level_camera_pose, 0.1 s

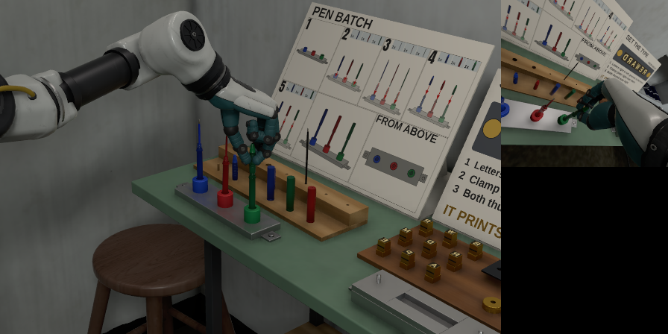R 2 454 1080, 6 100 3, 93 -6 36, 0, tips 15 40 124, 24 55 125, 6 53 125, -10 42 59, -21 41 54. Base. Camera 579, 0 40 92, 100 0 0
R501614520506600503593494536000t500500500i500500500m500500500r500500500l500500500 B500500500

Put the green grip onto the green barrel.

R501614520507600499598493483000t501506498i498496498m500498499l501500501
